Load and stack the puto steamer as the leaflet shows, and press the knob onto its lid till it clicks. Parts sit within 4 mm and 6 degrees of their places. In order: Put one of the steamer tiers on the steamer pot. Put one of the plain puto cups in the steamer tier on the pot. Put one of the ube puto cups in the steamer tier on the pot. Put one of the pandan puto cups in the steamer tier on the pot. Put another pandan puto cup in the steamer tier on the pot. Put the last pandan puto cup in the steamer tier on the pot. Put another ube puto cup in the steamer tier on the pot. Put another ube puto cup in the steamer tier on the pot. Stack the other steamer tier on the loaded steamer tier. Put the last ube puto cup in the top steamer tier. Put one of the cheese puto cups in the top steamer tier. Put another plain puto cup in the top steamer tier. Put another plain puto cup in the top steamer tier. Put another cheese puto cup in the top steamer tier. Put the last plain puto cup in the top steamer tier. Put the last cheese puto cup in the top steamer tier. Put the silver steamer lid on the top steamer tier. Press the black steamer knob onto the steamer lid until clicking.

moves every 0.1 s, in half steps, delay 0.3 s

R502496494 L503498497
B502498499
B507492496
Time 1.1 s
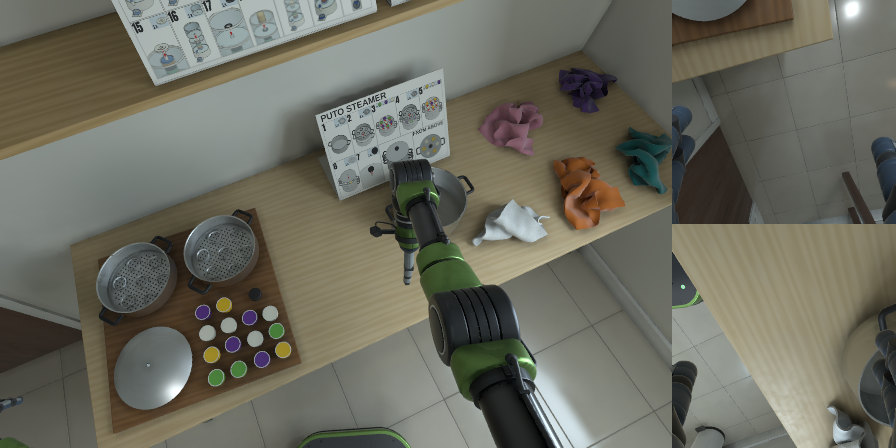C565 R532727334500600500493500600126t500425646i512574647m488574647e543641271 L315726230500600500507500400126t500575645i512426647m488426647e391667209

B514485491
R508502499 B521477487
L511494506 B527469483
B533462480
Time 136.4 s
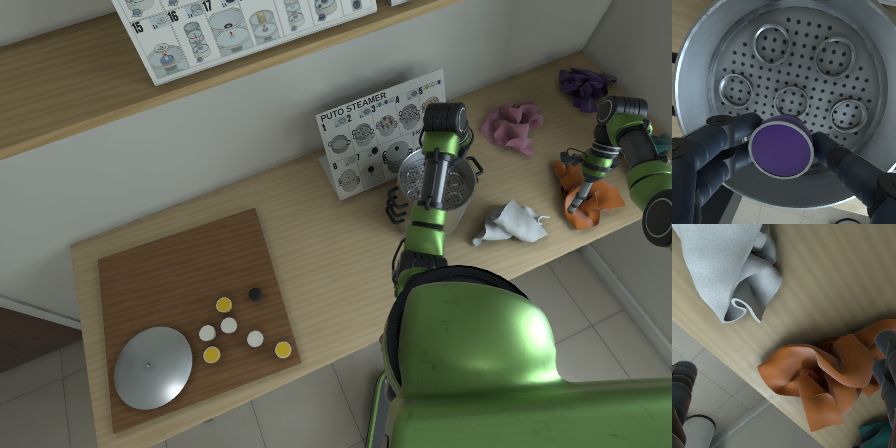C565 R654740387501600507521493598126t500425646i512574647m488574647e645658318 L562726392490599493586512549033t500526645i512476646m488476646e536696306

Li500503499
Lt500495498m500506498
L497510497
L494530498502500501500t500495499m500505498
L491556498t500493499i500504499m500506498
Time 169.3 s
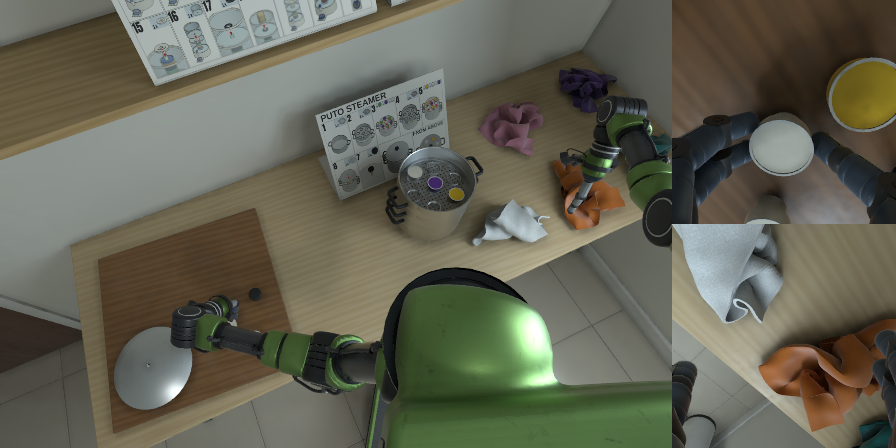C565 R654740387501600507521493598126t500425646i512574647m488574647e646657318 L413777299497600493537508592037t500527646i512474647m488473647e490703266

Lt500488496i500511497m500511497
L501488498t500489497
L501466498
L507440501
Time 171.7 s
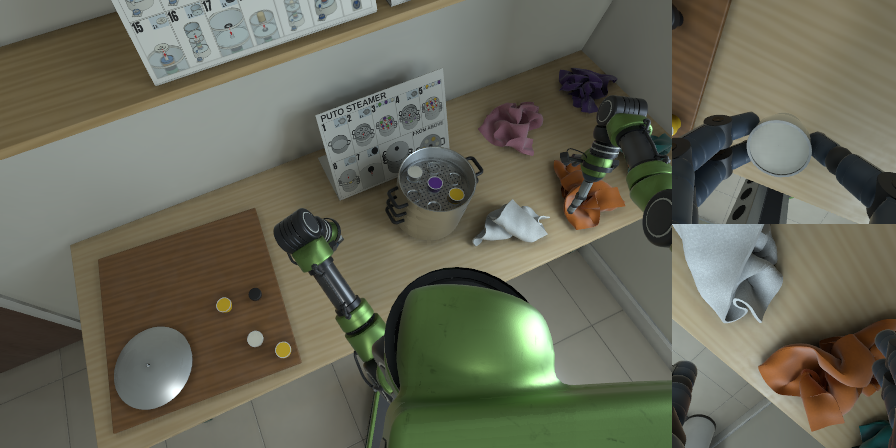C565 R654740387501600507521493598126t500425646i512574647m488574647e646657318 L484739337491599493577511562034t500524644i512474646m488474646e522710262

L627460563501536498500
L628462565501538498500
L628464565501538498500
L631470564500538500500
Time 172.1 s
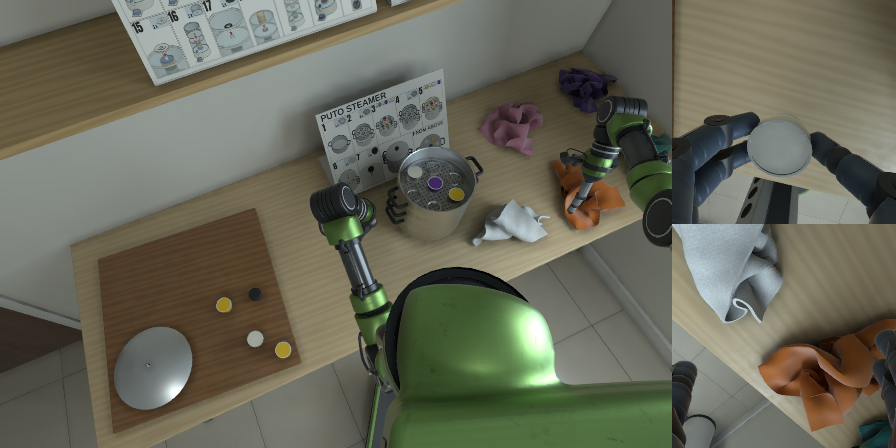C565 R654740387501600507521493598126t500425646i512574647m488574647e645657318 L504733347490599495588511546034t500525645i512474646m488474646e522710266

L631474564500536500500
L632478563500536500500
L632482563501536498500
L629486560501536498500
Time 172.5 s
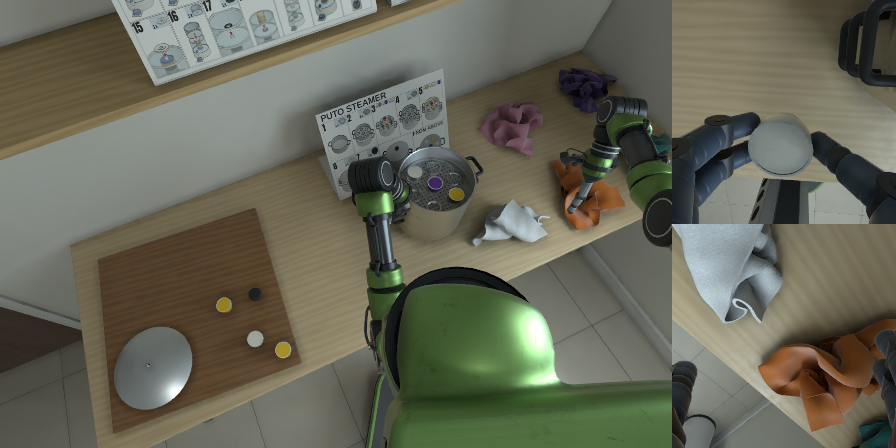C565 R654740387501600507521493598126t500425646i512574647m488574647e646657318 L524728358489599497596512527034t500525645i512475646m488475646e523709276

L626490558501536498500
L610496549501532498500
L590506538501526498500
L559510526501516498500
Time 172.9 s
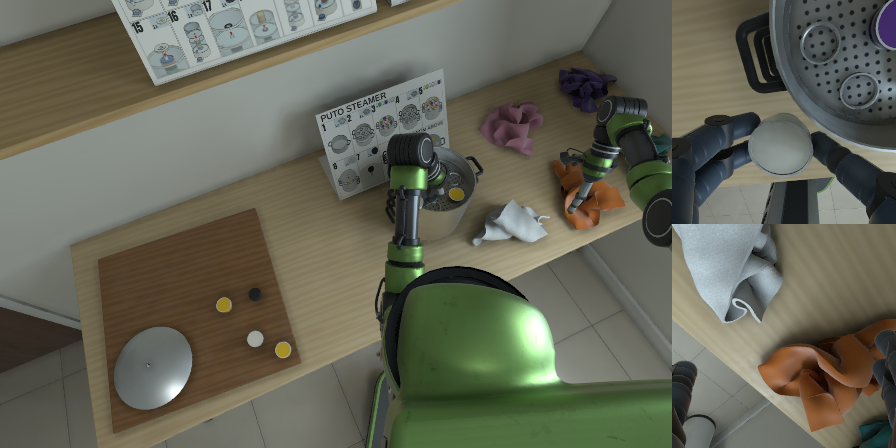C565 R654740387501600507521493598126t500425646i512574647m488574647e646658318 L545725368488599499599512507034t500525645i512475646m488475646e527705288

L534508512
hold
L503500500
hold
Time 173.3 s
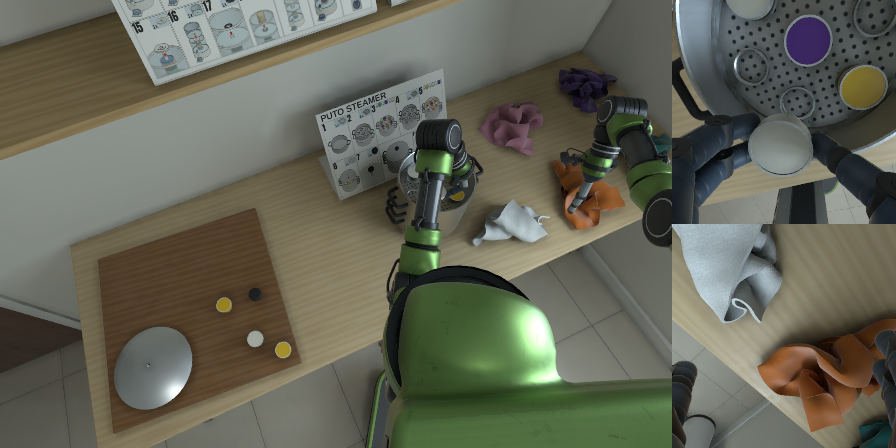C565 R654740387501600507521493598126t500425646i512574647m488574647e645658318 L559726375488599501599512494034t500525645i512475646m488475646e533702296

hold
hold
hold
hold
hold
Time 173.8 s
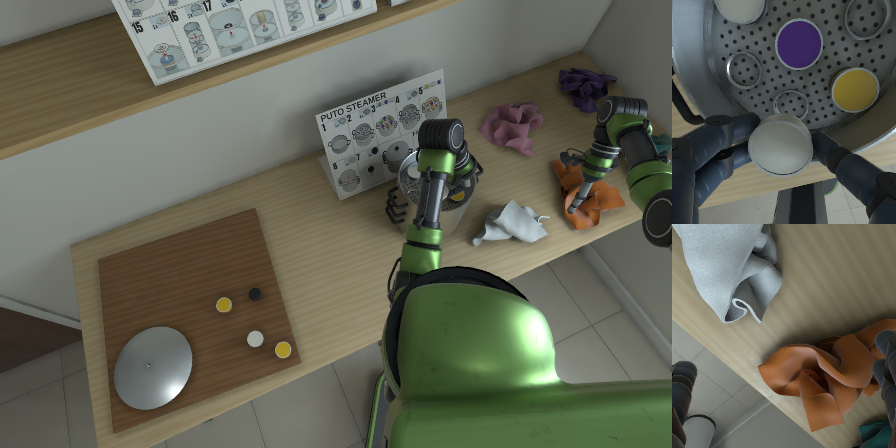C565 R654740387501600507521493598126t500425646i512574647m488574647e646658318 L560727375489599501599512493034t500525645i512475646m488475646e533701297

L498520496500502500500
L498542496
L498568496
L500580497
L500576497
L500562497500500500500
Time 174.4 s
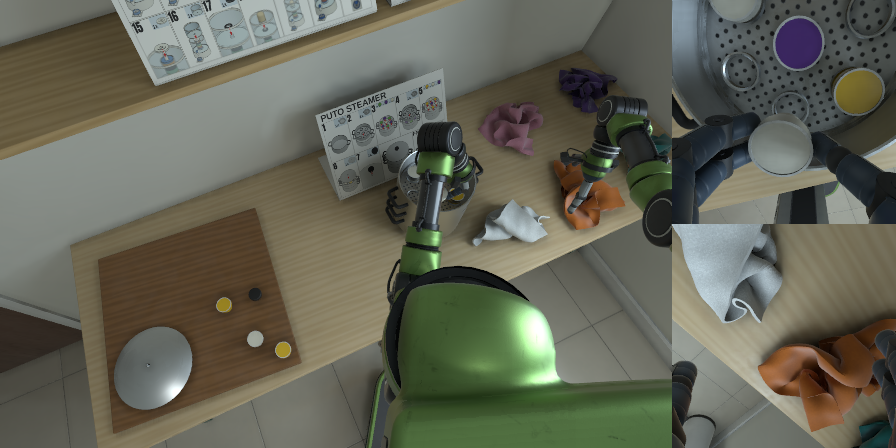C565 R654740387501600507521493598126t500425646i512574647m488574647e646658318 L560730375488599501599512492034t500525645i512475646m488475646e533702296

L500536497
hold
L500504497
hold
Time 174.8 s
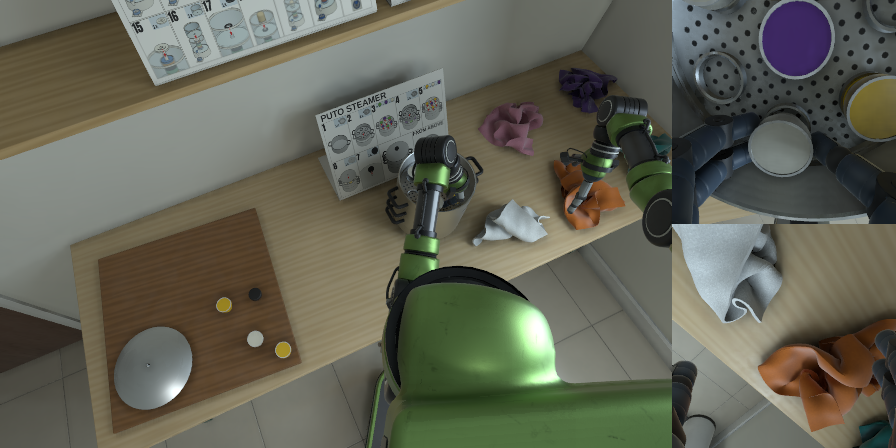C565 R654740387501600507521493598126t500425646i512574647m488574647e646658318 L560742375488599500599512492034t500525645i512475646m488475646e533703293

hold
Lt500492498i500507498m500507498
Lt500497500i500502500m500502500
Lt500501500i500499500m500499500
Lt500502500i500498500m500498500
Lt500503500i500497500m500497500
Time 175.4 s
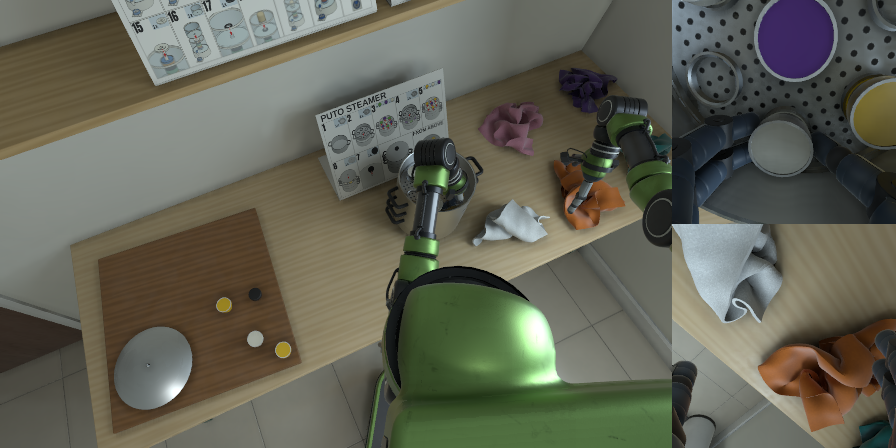C565 R654740387501600507521493598126t500425646i512574647m488574647e646658318 L560744375488599501599512492034t500526645i512475646m488475646e532703292

Lt500503500i500497500m500497500
hold
Lt500502500i500498500
L500496497t500502500m500499500
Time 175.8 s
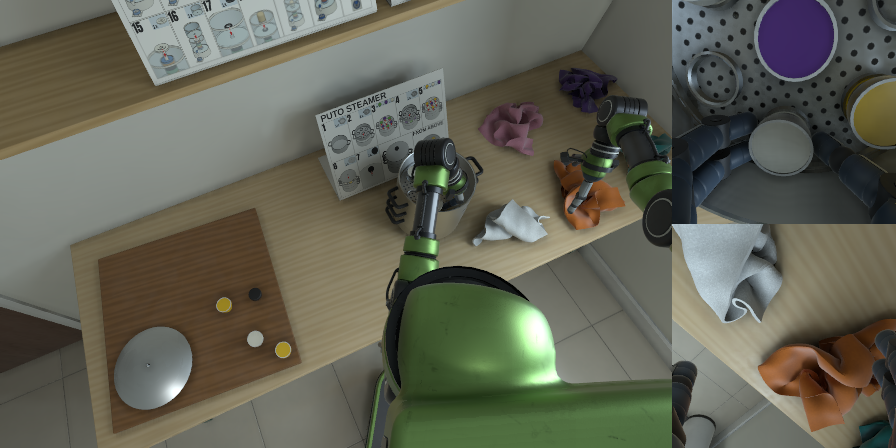C565 R654740387501600507521493598126t500425646i512574647m488574647e646658318 L560744375488599501599512492040t500529645i512472646m488472646e532703292

L500478497
L500454497i500499500m500499500
L497420497
L493394499503502500500
L478380518524510499500
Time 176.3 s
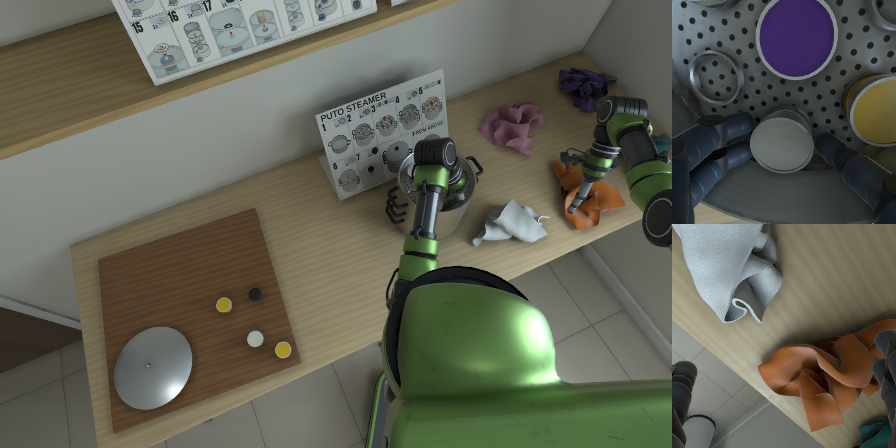C565 R654740387501600507521493598126t500425646i512574647m488574647e646658318 L560742375488599501599512492044t500531645i512470646m488470646e532703292

L457382537548522501500
L422402550575538510500
L395422551593554520500
L377438541600566536500
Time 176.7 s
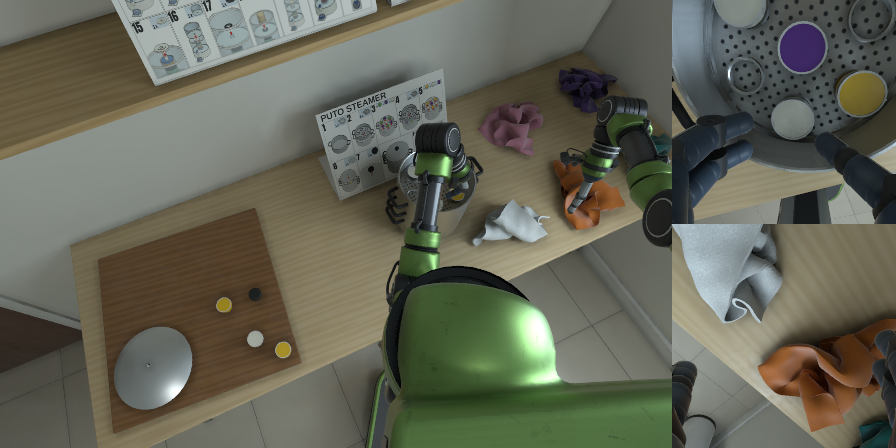C565 R654740387501600507521493598126t500425646i512574647m488574647e646658318 L558726376489599507599512491045t500532645i512469646m488470646e533702295

L375444529599574550500
L383448512593578564500
L394454496585580576500
L407466478574582587500
